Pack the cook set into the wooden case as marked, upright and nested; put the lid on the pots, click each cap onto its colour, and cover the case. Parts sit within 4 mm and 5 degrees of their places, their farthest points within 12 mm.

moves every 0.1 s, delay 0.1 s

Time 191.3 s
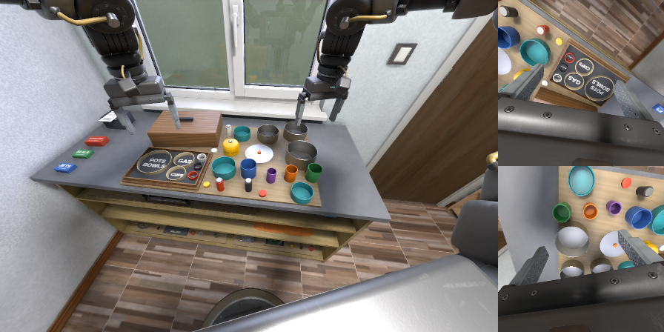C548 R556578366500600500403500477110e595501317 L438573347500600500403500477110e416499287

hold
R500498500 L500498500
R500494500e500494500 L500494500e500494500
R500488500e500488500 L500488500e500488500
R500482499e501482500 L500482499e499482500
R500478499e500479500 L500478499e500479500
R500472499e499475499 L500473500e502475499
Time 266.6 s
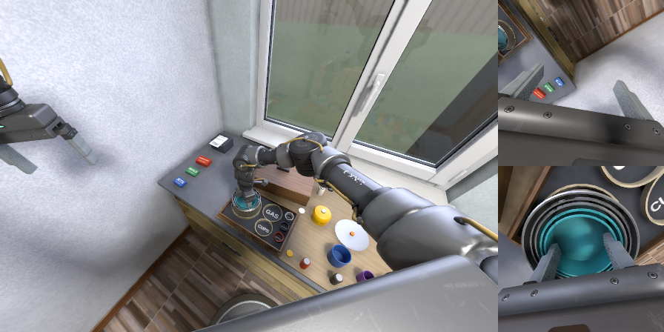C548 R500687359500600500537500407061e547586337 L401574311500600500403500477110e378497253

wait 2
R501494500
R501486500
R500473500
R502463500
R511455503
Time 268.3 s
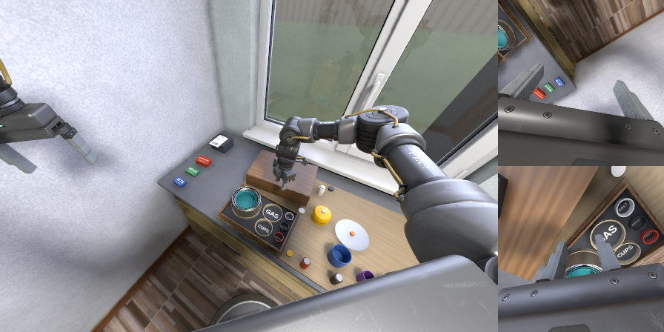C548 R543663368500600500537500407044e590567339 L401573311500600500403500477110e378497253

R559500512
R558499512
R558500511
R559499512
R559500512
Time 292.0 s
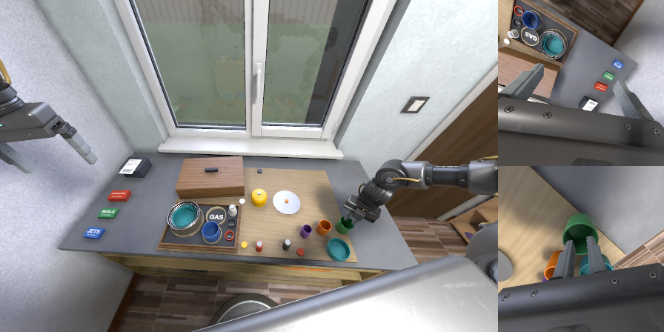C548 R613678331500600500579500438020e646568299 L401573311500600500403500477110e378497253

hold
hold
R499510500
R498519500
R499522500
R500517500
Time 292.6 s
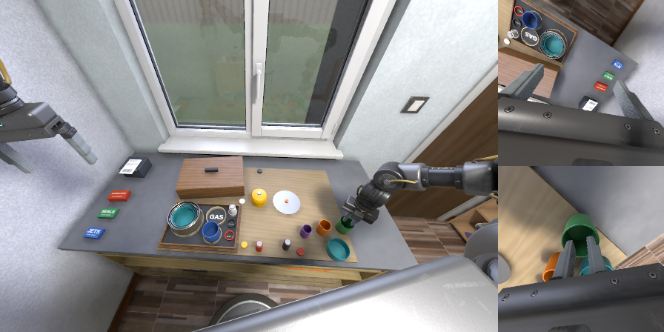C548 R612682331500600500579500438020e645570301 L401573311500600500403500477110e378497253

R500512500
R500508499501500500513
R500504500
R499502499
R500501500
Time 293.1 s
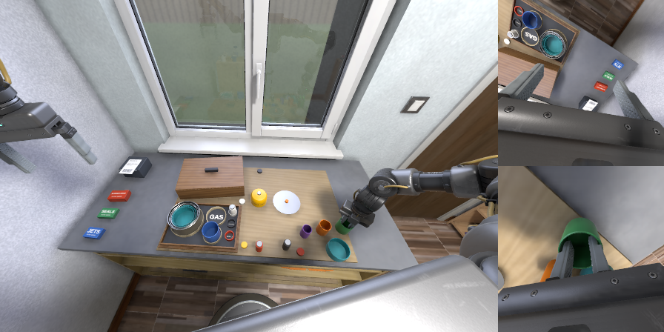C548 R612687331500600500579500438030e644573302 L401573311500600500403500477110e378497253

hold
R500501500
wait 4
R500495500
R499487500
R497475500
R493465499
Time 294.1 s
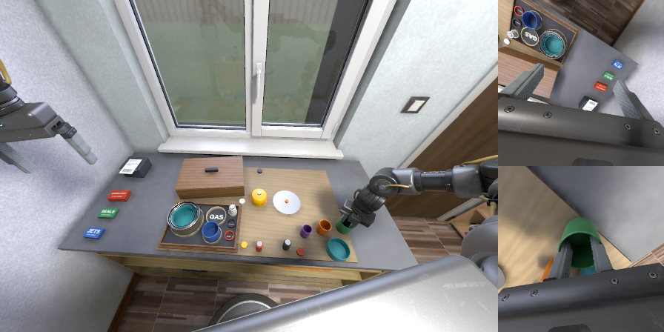C548 R612685331500600500579500439030e644572301 L401573311500600500403500477110e378497253

R482458499
R470456498e498482506
R458464498
R450473498
R446483497
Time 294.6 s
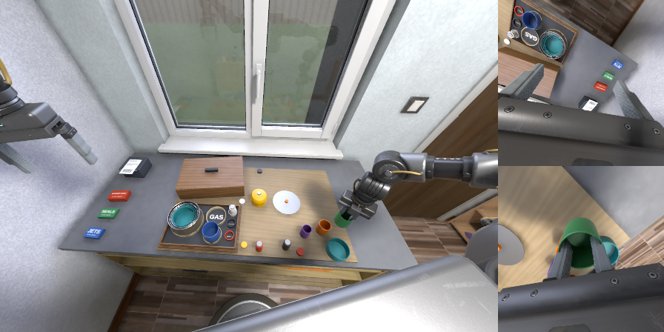C547 R599665330500600501579501438030e642564305 L401573311500600500403500477110e378497253

R444488497
R443494496
R441497496e452502543
R441499496e449502541
R441499497e445501538
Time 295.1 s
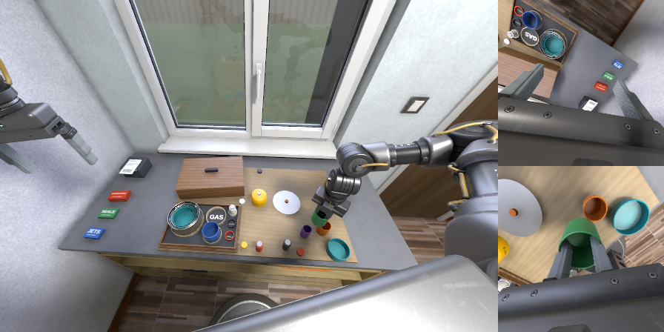C548 R573661328500600501579500438030e627565321 L401573311500600500403500477110e378497253

R441501497e443503534
R442501497
R442500496
R443500496
R442500496
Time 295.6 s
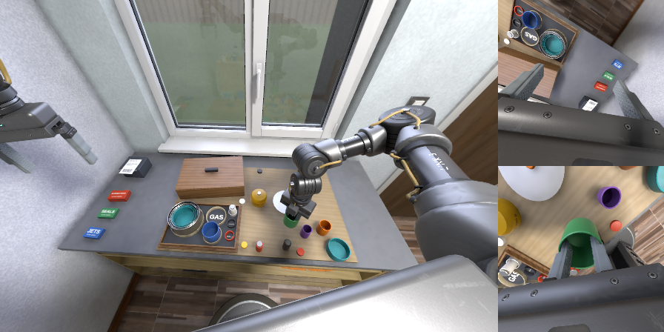C548 R544661326500600500579500438030e597566337 L401573311500600500403500477110e378497253

R442501496e439502511
R442501496e436491508
R442500497e438490504
R442500497e440496499
R443500496e444502495
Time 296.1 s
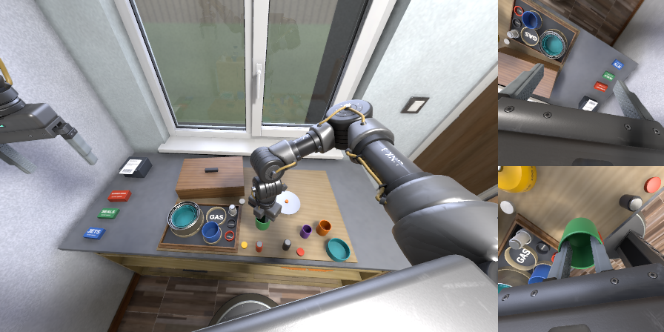C548 R515662324500600500579500438030e565565342 L401573311500600500403500477110e378497253

R442501496e446503492
R442501496e448505489
R442501497500500501500e448503486
R444502497
R445504497
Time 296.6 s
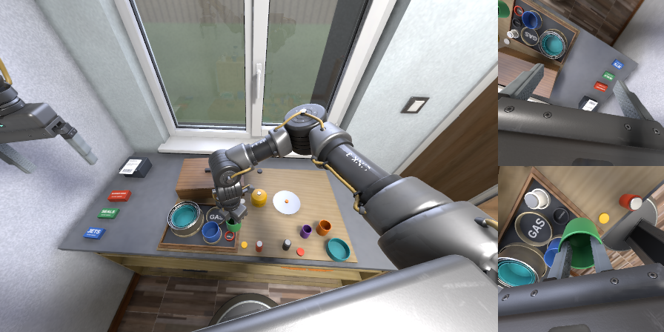C548 R483662322500600500579500438030e533567336 L401573311500600500403500477110e378497253

R452505497
R463507497
R477507498
R489505500
hold
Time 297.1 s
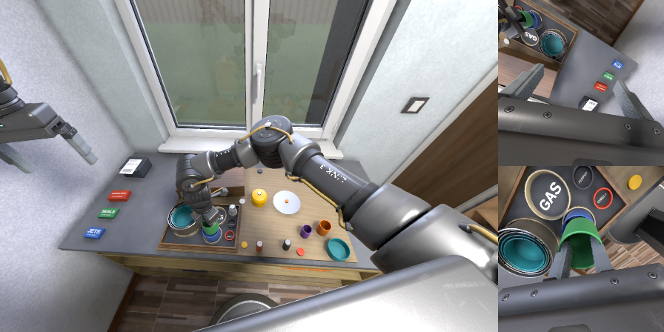C548 R464665321500600500579500438030e519570328 L401573311500600500403500477110e378497253

hold
hold
hold
hold
R500504500
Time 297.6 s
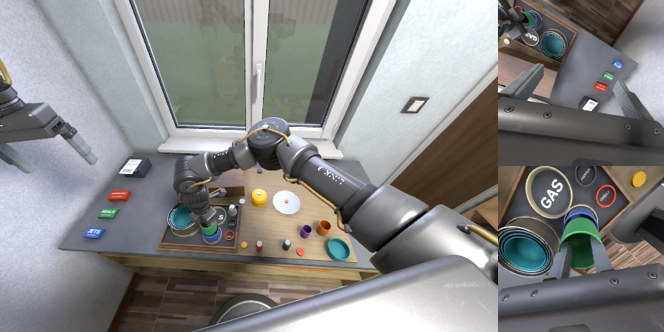C548 R463666321500600500579500438030e518570328 L401573311500600500403500477110e378497253

R500509500
R500513500
R500515500
R500523500
R500531500
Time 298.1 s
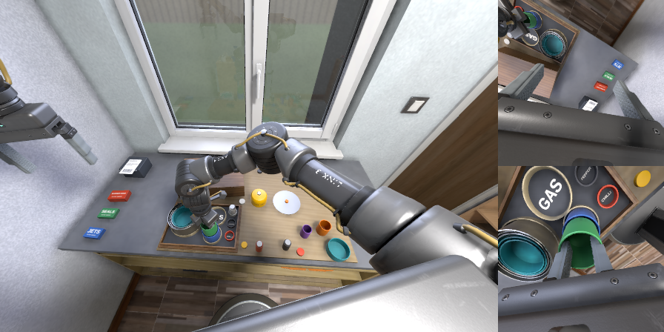C548 R463671321500600500579500438030e517575326 L401573311500600500403500477110e378497253

R500530500
R500523500
R500515500
R500510499
R500505500
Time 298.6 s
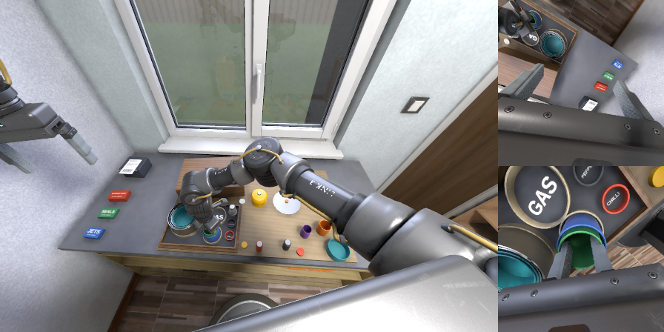C548 R463683321500600500579500438030e516583324 L401573311500600500403500477110e378497253

hold
R500500500
hold
hold
R501500500500500500492
hold
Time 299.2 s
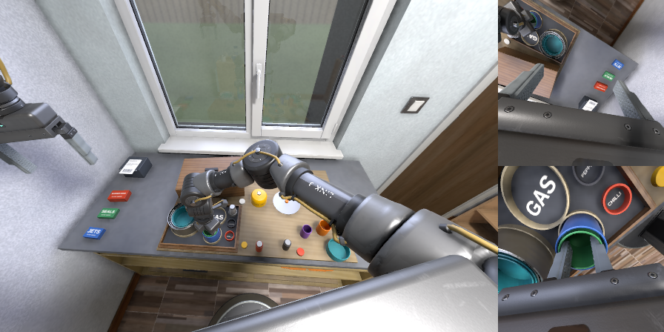C548 R463684321500600500579500438030e515584323 L401573311500600500403500477110e378497253

hold
R500500500
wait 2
R500494499
R500487500
R501475500
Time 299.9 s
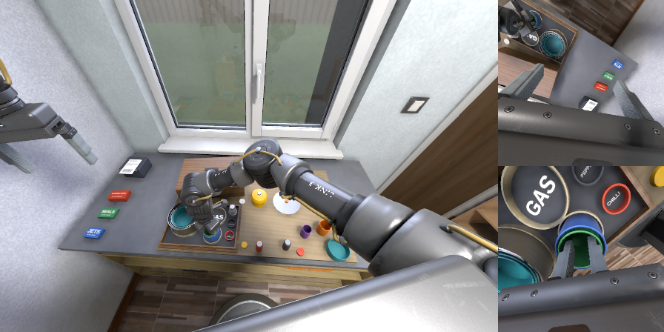C548 R463682321500600500579500438022e516582324 L401573311500600500403500477110e378497253

R505468500
R522471501
R540482502500500500487
R553493503
R557498503
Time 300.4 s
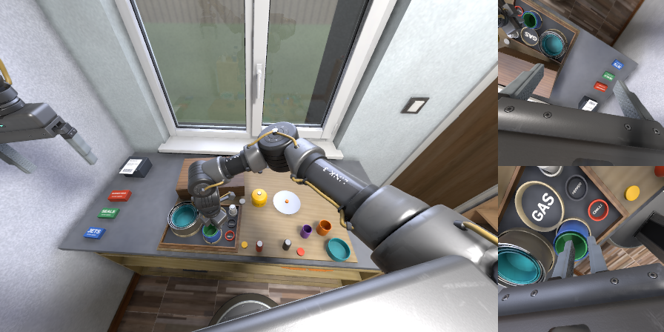C547 R474671321500600501579501439014e525575331 L401573311500600500403500477110e378497253

R556501503
R556501502
R556502502e551496512
R557501502
R557501503
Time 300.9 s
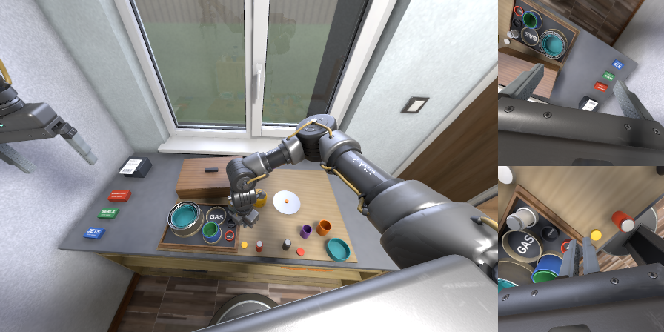C548 R502671323499600501579501438008e550574340 L401573311500600500403500477110e378497253

R557501503
R557502503
R556501502
R556501502e554494493
R556501502
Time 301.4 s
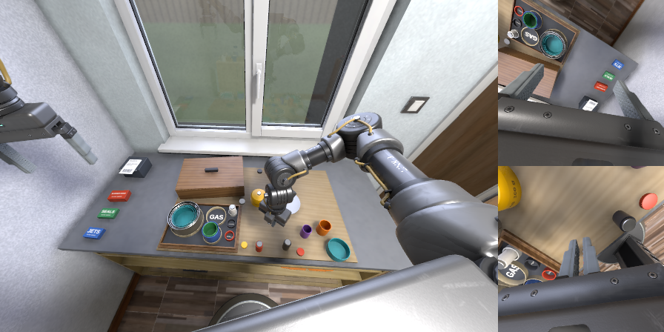C548 R530672324499600501579501438008e578573341 L401573311500600500403500477110e378497253

R556501503
R557501503
R557502503
R557503503e554493474
R556503502
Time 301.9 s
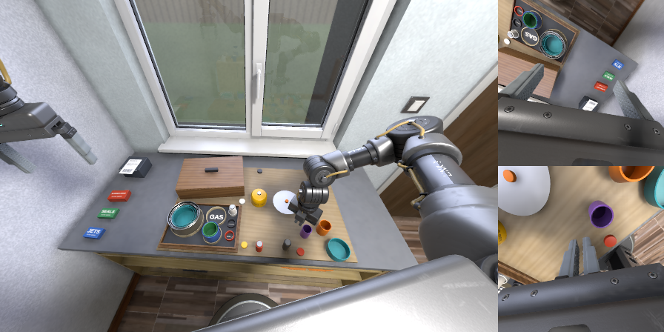C548 R558673326500600500579501438008e607571333 L401573311500600500403500477110e378497253

R554504502
R552506502
R547509502
R534511502
R522511501
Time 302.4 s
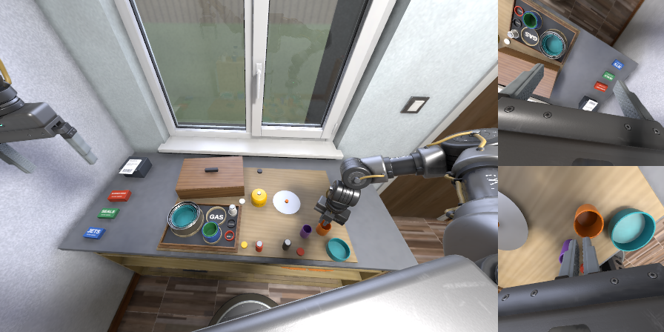C548 R584676328500600500579500438008e630569318 L401573311500600500403500477110e378497253

R510507501
hold
hold
hold
hold
hold
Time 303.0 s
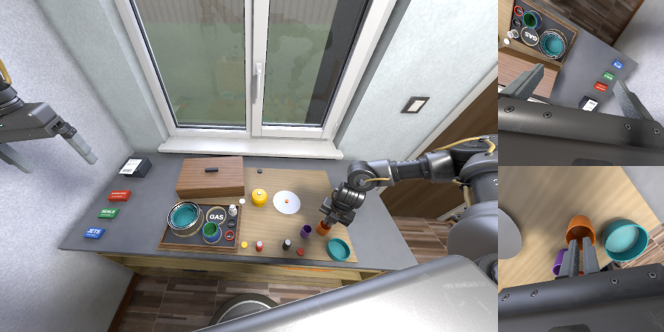C548 R588678328500600500579500438008e634570314 L401573311500600500403500477110e378497253

hold
R499500500
hold
hold
hold
R499510500
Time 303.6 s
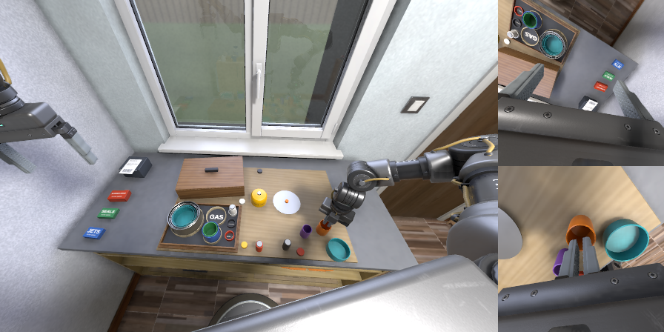C548 R588678328500600500579500438008e634570314 L401573311500600500403500477110e378497253

R499520500
R500522500
R500517501
R500512500
R500508500500500500513
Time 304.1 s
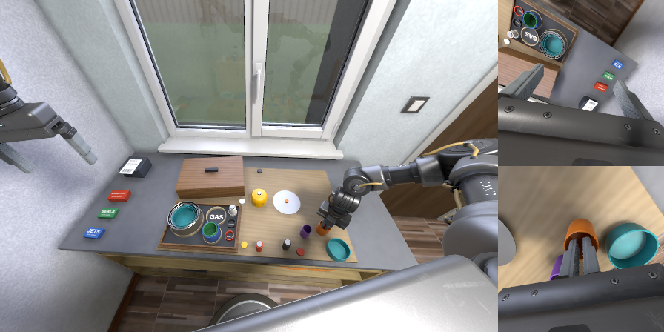C548 R587686328500600500579500438008e632575315 L401573311500600500403500477110e378497253

R500505499
hold
hold
hold
hold
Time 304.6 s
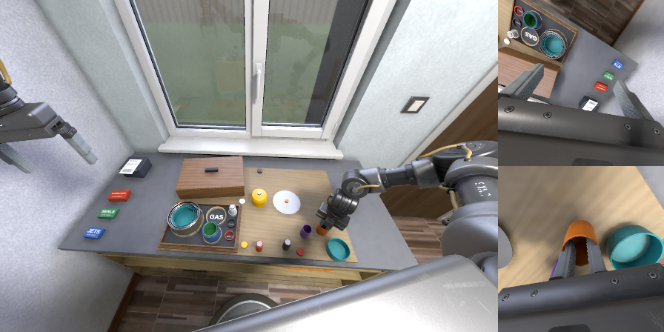C548 R587688328500600500579500439019e631576316 L401573311500600500403500477110e378497253

R500500500
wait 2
R500494500
R500487500
R498475500
R494465499
R485457499
